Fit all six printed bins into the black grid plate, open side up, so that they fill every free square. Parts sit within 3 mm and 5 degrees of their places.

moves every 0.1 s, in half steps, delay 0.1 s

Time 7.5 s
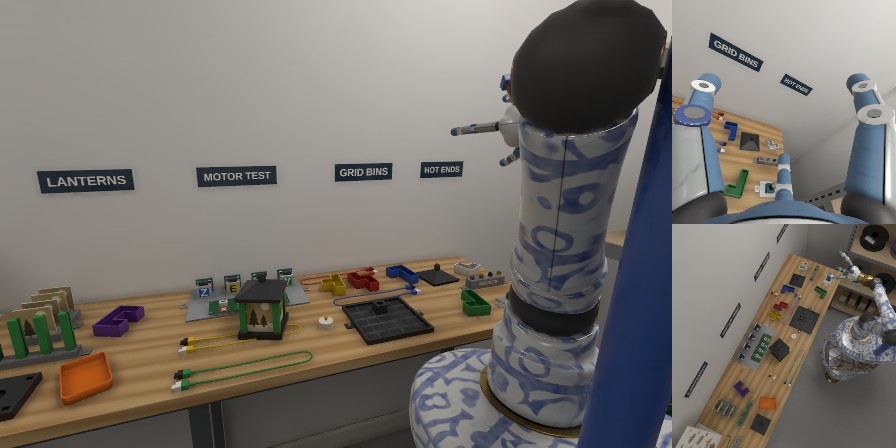C515 R585498445484509598599498516142t500418647i571541647m429541647e545490319

hold
R499502502t500506500i495497500m505497500
R497504503t500512500i490494500m510494500
R497504503t500511500i490494500m510494500
Rt500509499i491495499m509495499
Rt500506500i491495500m509495500
Rt500505500i490495500m510495500
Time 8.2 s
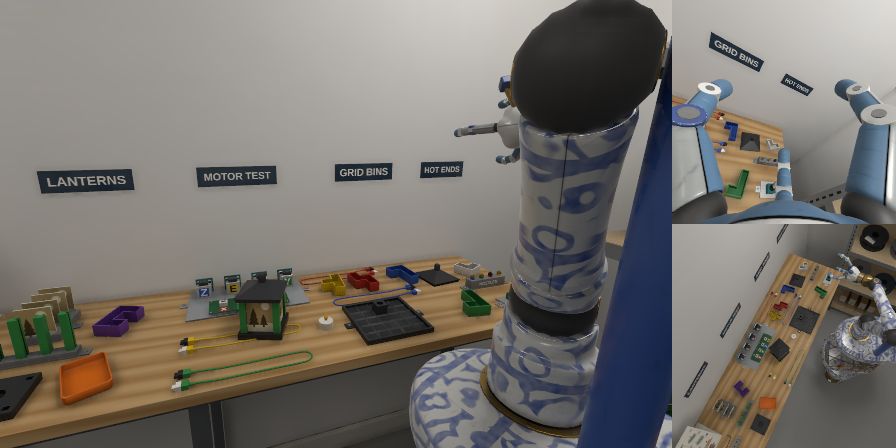C515 R584499445484509598599498516118t500432647i558533647m442533647e545490319

Rt500506500i490494500m510494500
Rt500507500i490494500m510494500
Rt500508500i490494500m510494500
Rt500508500i490494500m510494500
R499502502t500508500i490494500m510494500
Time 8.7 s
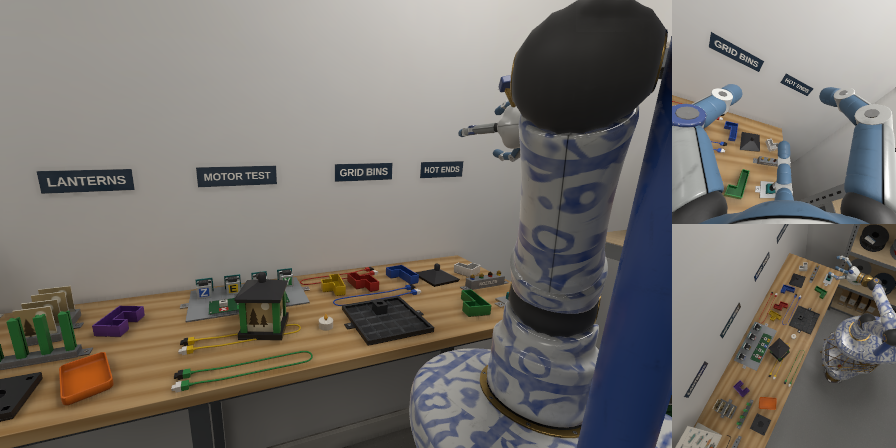C515 R584499445484509598599498516088t500443647i543525647m457525647e545490319

R501508504495498502500t500508500i490494500m510494500
R502516511486498503500t500508500i489494500m511494500
R505526521479496505500t500511500i489494500m511494500
R503538527473494505500t500512500i489494500m511494500
R499554533464492506500t500512500i489494500m511494500
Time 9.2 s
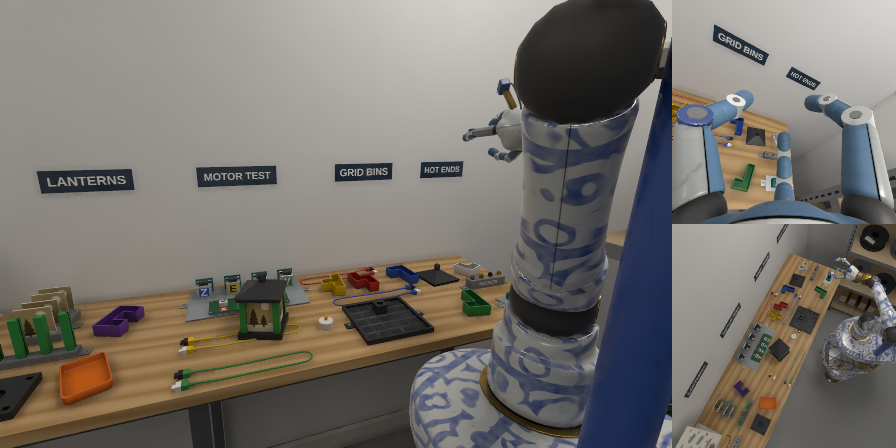C515 R584503448482518597598502518058t500455647i529517647m471517647e547487322

R484574539456488505500t500512500i489493500m511493500
R470592542449484501500t500513500i490494500m510494500
R460604541444480497500t500513500i494497500m506497500e560464575
R455610535441478493500t500513499i496498499m504498499e569466585
R455612531439478491500t500502499i496497498m504498498e570474595
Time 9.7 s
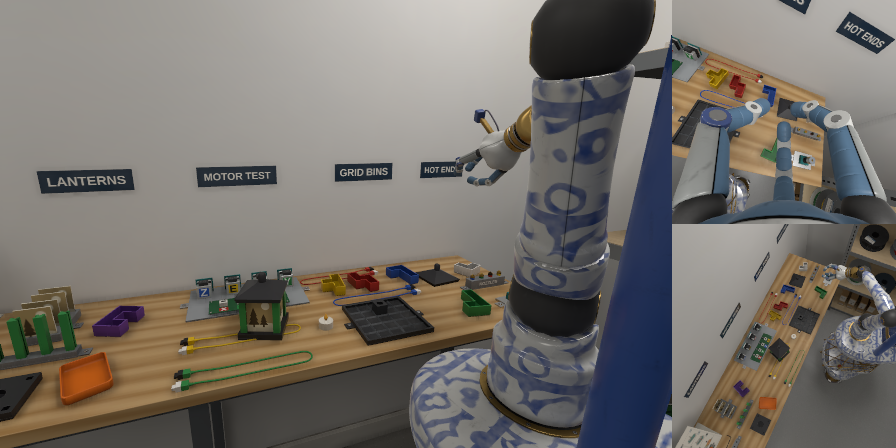C515 R577529459468561573595515528021t500477647i514508647m486508647e563475344

R456610527442478485500t500507496i488493493m512493493
R459608526447480481500t500503500i500500501m500499500
R462602529454482479500t500502501i503502502m497502502
R462596535461482478500t500500502m495503503
R458588545470484476500t500502499i497498498m503499499e551530625
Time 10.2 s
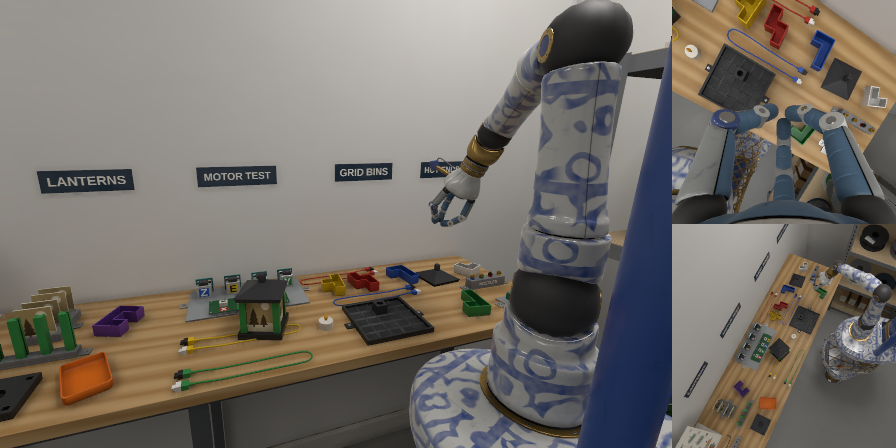C515 R566560465472592526591517538012t500483646i511506646m489506646e581475376

R454582551481486476500t500509495i487493492m513493492e544542620
R451576559490490480500t500502501i501501501m499501501e533552614
R445570565497492484500t500502500i498499499m502499499e525558607
R439564567505496487500t500496503i506504503m494504503e518564598
R438556567509500493500t500498501e512566585
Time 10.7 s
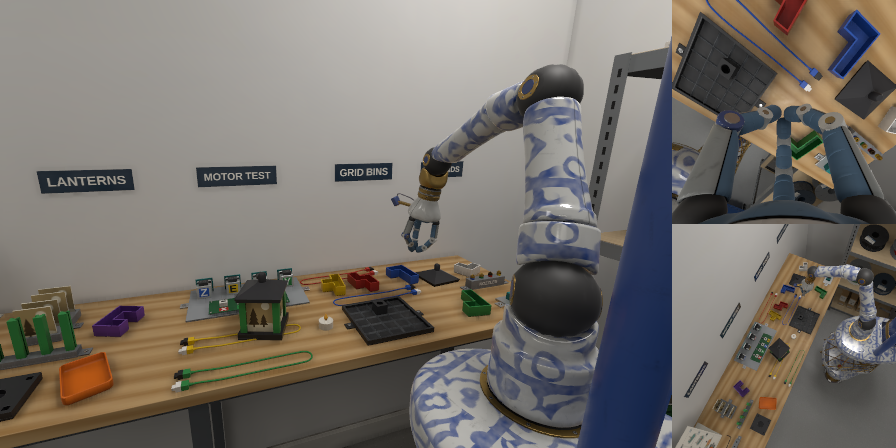C515 R552582481489599510589505546004t500488645i508504645m492505645e590490409

R436550564513502498500e507568575
R440544559515504501500e504564565
R445538552514506503500e499560555
R451532546513508505500e497554544
R460526539511508504500e499546533
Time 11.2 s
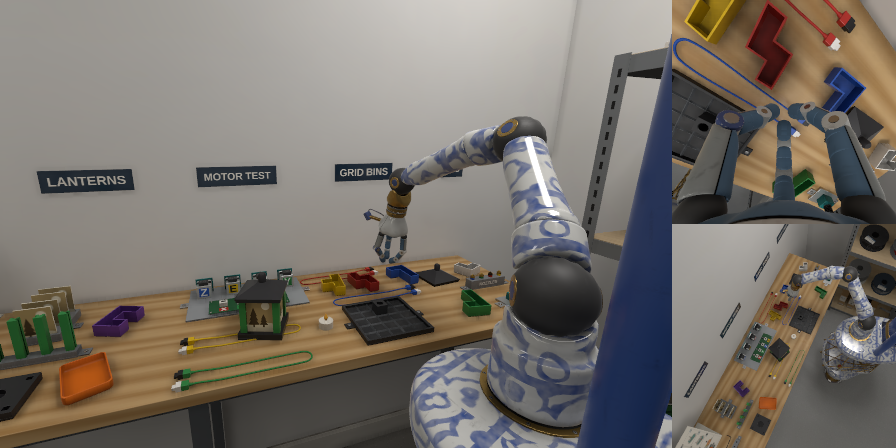C515 R536595498490597520590500543013t500486646i512507646m488507646e590509426

R471518528509506503500e497536525
R479514518508504503500e499524515
R488506510506502502500e499512508
R496502505
hold
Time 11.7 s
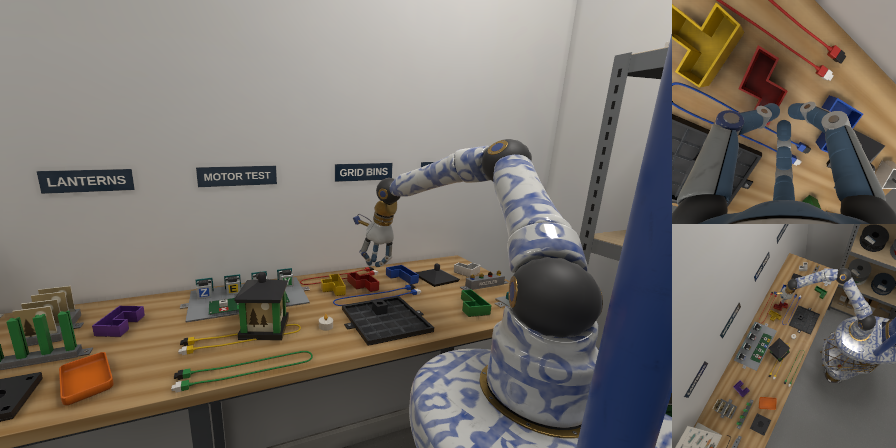C515 R529599504489596527592500539013t500486646i512507646m488507646e589515431

hold
hold
R504516499
R508532501499500502500
R506538502
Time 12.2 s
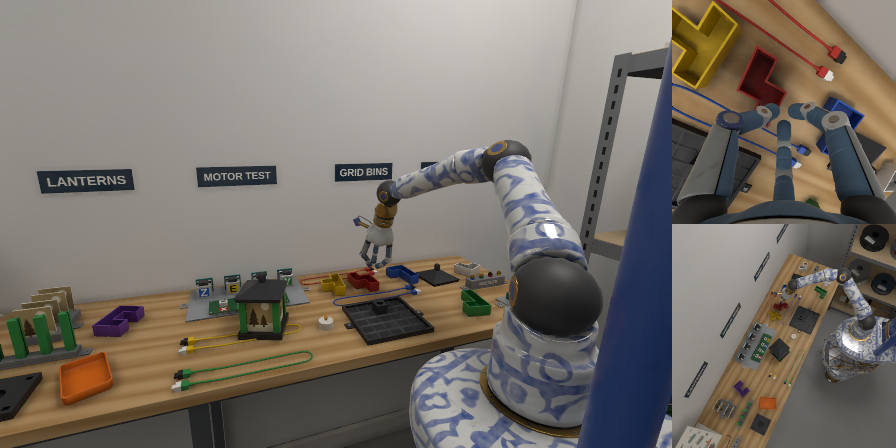C515 R530602504489596527592500539013t500486646i512507646m488507646e589515431

R504538501
R500534500
R500530500
R500524500
R500518500e502512505
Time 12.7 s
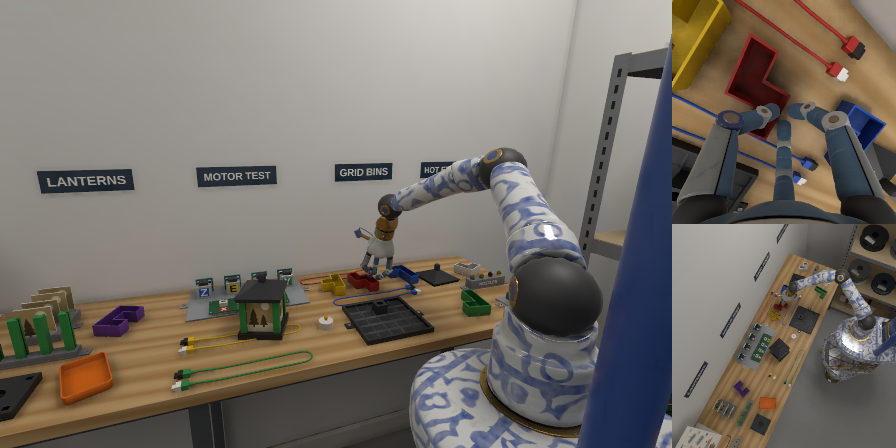C515 R530612505488596527592500539013t500486646i512507646m488507646e589520433

R501512498
R501508498
hold
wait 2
Rt500505500i496498500m504498500
hold
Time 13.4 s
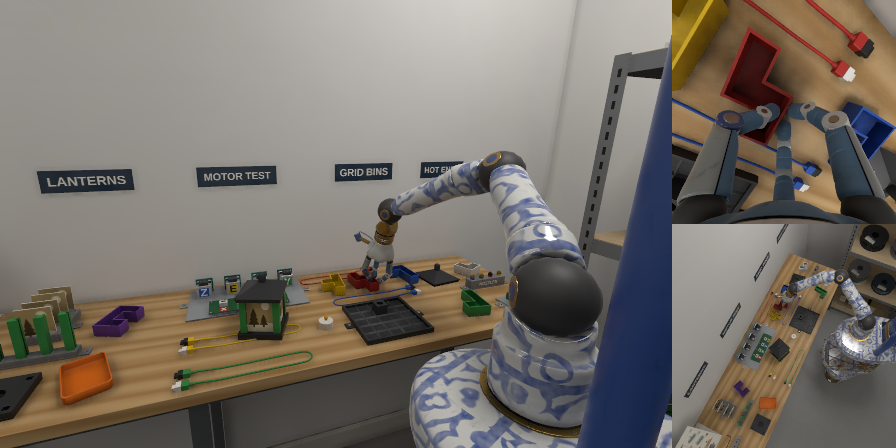C515 R530614504488596527592500539012t500486646i512507646m488507647e589521434

Rt500505500i496498500m504497500
Rt500499500m505497500
Rt500499500i500499500
Rm506496499
Rt500510496i490494494m509494494
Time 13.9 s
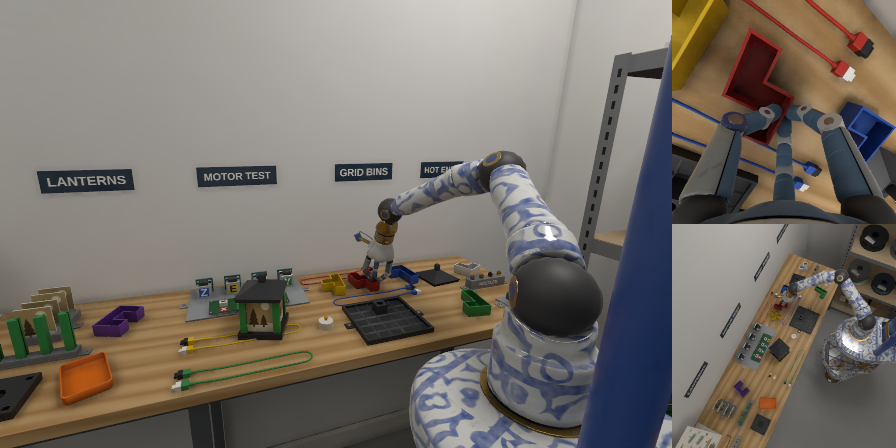C515 R530614504488596527592500539005t500488647i509506647m492505648e589521434

Rt500518490i480489486m517489486
Rt500523486i474485480m523486479
hold
R500494500
R500486500t500520488
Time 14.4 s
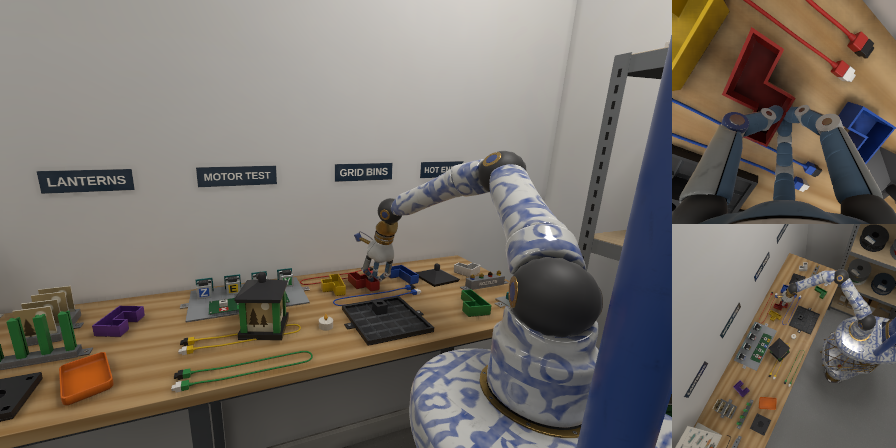C515 R530614504488596527592500539000t500491646i506504645m495504646e589521434

R501468498
R502446494500496500500i477486482
R501438479499484497500
R505446457496468494500e531476479
R507464439494452494500
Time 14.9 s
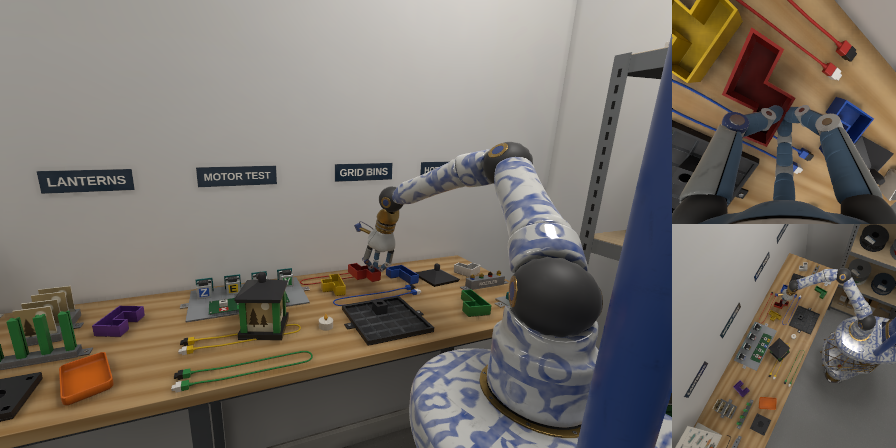C515 R531604502488596526590500544000t500491646i506504645m495504646e591515431

R511484423493438495500
R509494412493432495500e554496479
R510498408494430498500e556504480
R510500408496428501500e558508481
R510500408495428502500e555514482
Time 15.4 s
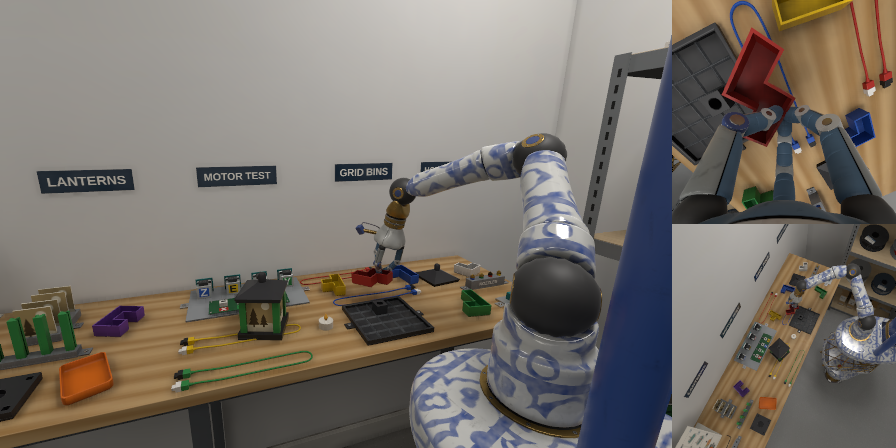C515 R533599480481597512552499585000t500491646i506504645m495504646e605512424

R509502410497428503500e555520484
R509502410498428506500e555526484
R509504416497434508500e552530487
R509508429499444508500e544532490
R506510449499460508500
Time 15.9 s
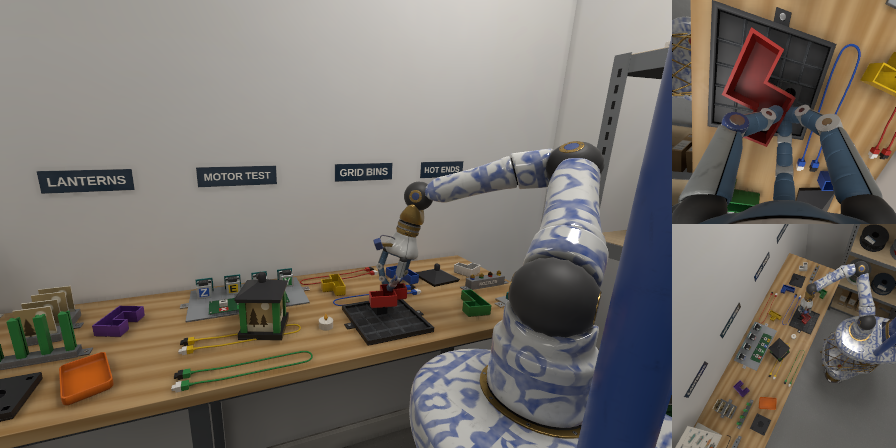C515 R535600453474597495483500599000t500491646i506504645m495504646e622518418

R502508471498478506500
R500504487497490501500
hold
R500500500
hold
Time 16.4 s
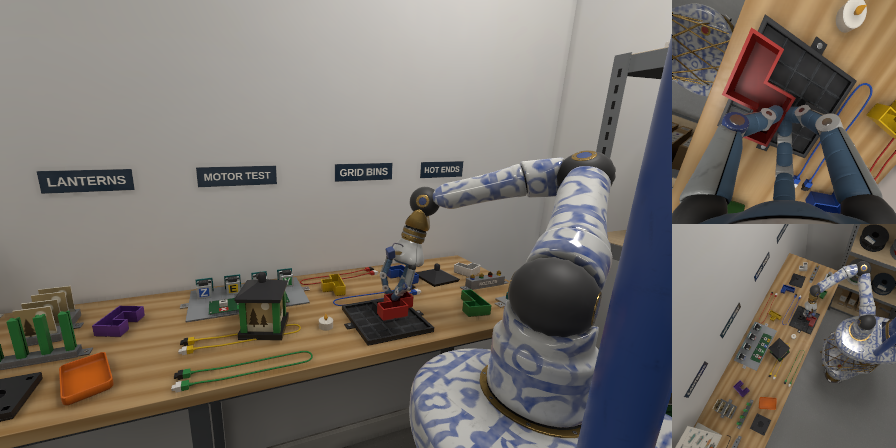C515 R536601447473596490468500595000t500491646i506504645m495504646e624521418

hold
R500506500496498499500
R497514501494498500500
R497516501496498501500
R500514500498498499500
R500514500
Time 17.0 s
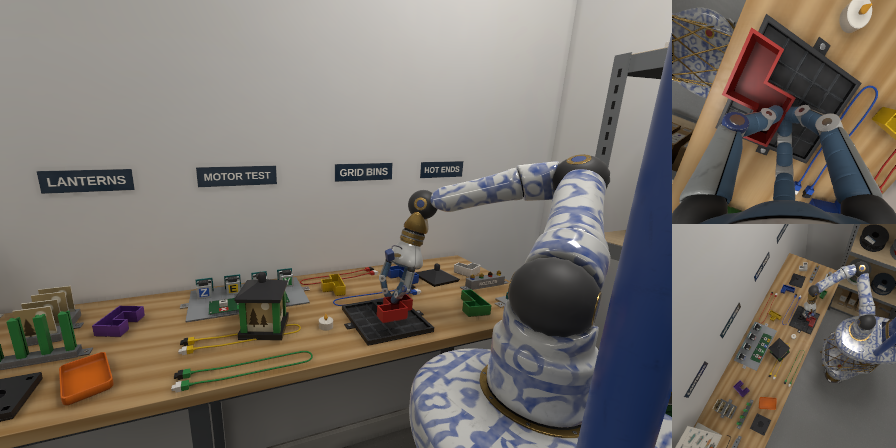C515 R536604448473595487467503594000t500491646i506504645m495504646e623523420

R500514500
R500512500
R500512500
R500514500
R500516500
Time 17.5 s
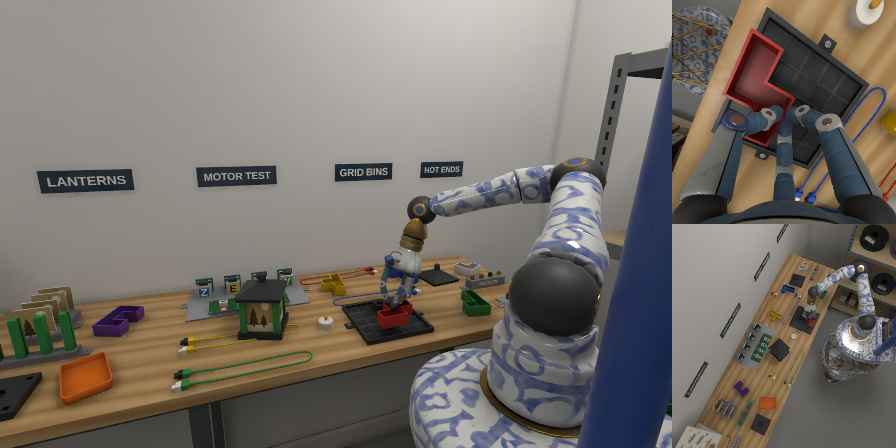C515 R536608448473595487466504594000t500491646i506504645m495504646e622524421

R500518500e502514507
R500516500
R500516500
R500516500
R500512500
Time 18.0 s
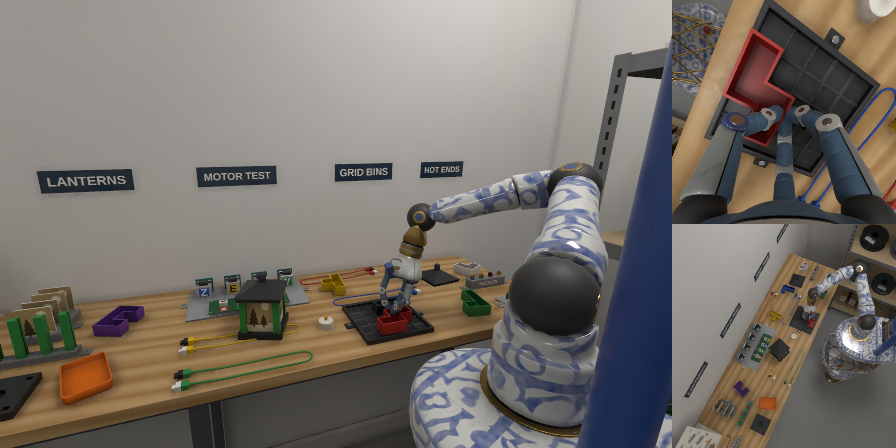C515 R536613448473595487466504594000t500491646i506504645m495504646e622527423

R500508500
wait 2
Rt500511495i488492492m512492492
Rt500499500i499500500m501500500
Ri501500500m499500500
Rt500499500i501500500m499500500
Rt500499499i501500499m499500499
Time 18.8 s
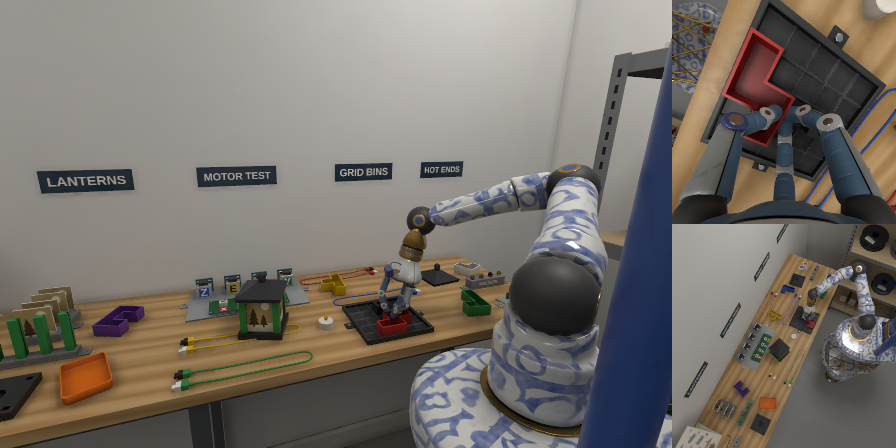C515 R536614448473595487466504594003t500489647i507505646m494505646e622527423

Rt500498499i502501499m498501499
Rt500498499
hold
R500494500t500500501
R500486500i502500501m497501501
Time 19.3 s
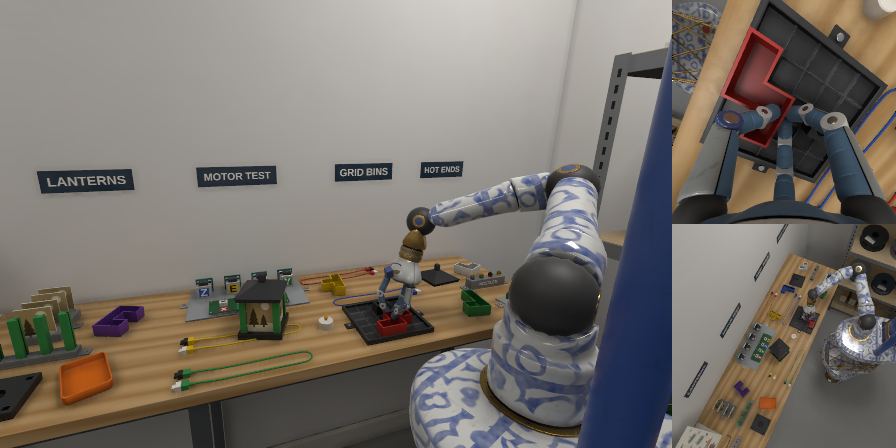C515 R536614448473595487466504594007t500486646i509506645m492506645e622527423

R499472502500502500500t500500501i502501501m496501501
R495452507499506497500i502501501
R489452519498518495500t500499500i502501501e482474498
R476468538497536490500e464476511
R463486557496554488500
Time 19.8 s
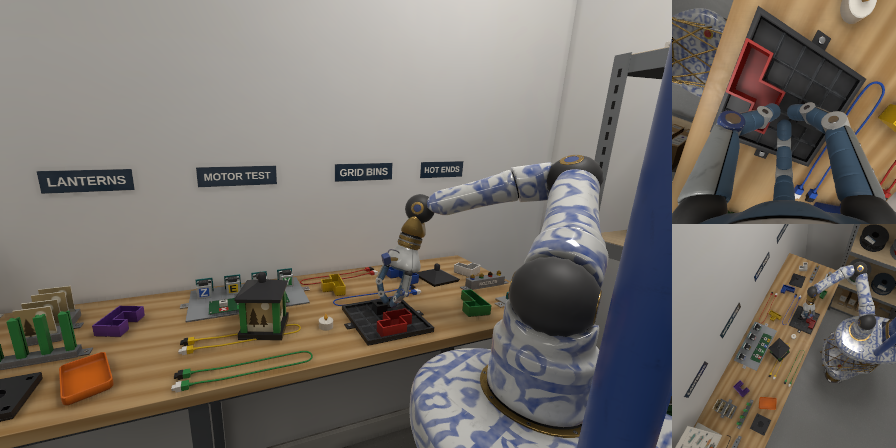C515 R535605450474596488473505596011t500486647i511507646m488507646e620522422

R453496570495568485500
R449500577497576486500e411476528
R448500579500578487500e408484526
R447500581502580488500e406490524
R447500583503580491500e405498521
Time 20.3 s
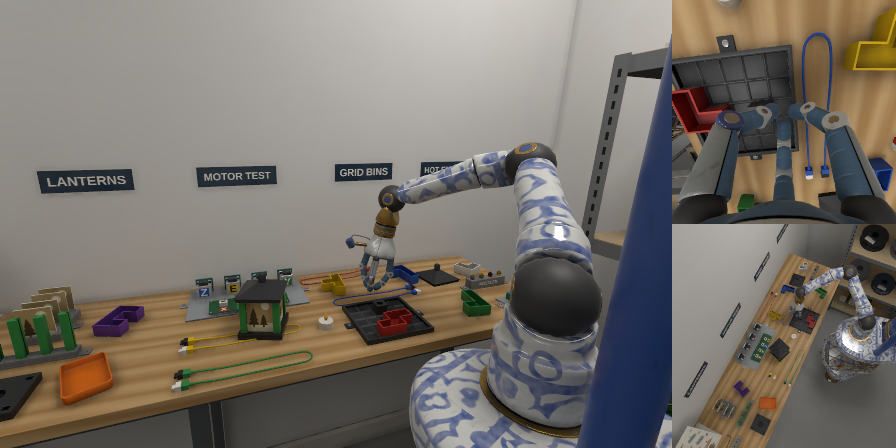C515 R522604469483598498536508593012t500486647i512507646m488507646e599516429

R447502583507580492500e407506517
R449502582508580495500e407514515
R452504574510574497500e415520512
R460510562509562499500
R473510546509544499500
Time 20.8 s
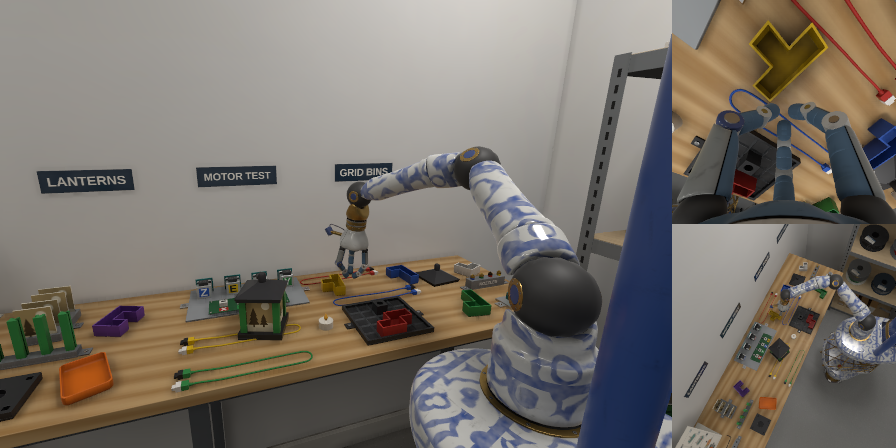C515 R507604493494599512592501538012t500486647i512507646m488507646e569521435

R484510526506526500500
R493506512504512501500
hold
hold
hold
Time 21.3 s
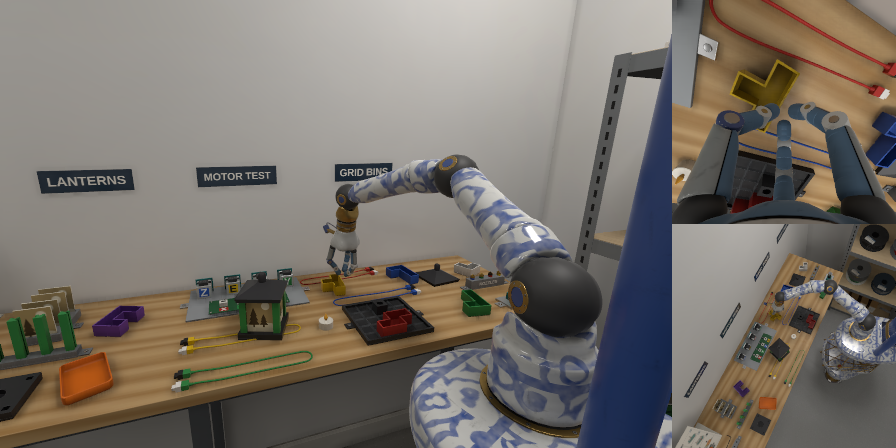C515 R504606499496599516598500521012t500486647i512507646m488507646e565523435

R500510500
R500520500501498498500
R500524500
R500526500
R500524500
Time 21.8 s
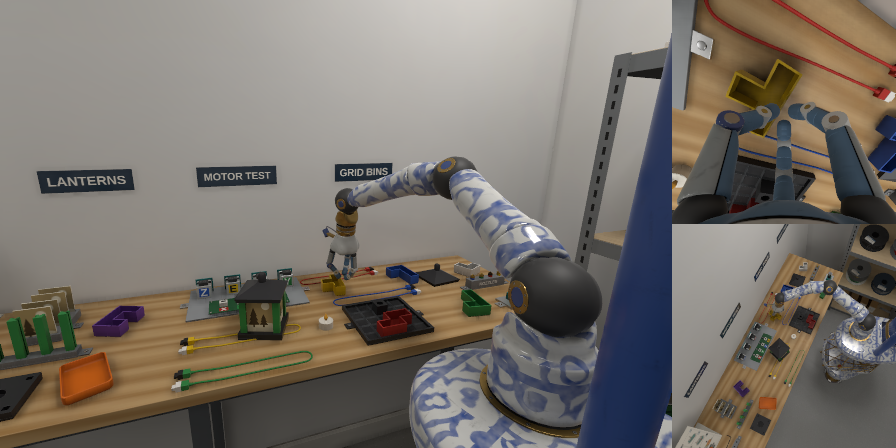C515 R504610499497599517598499522012t500486647i512507646m488507646e564525436

R500518500
R498512499
R500508500
R500504500
hold
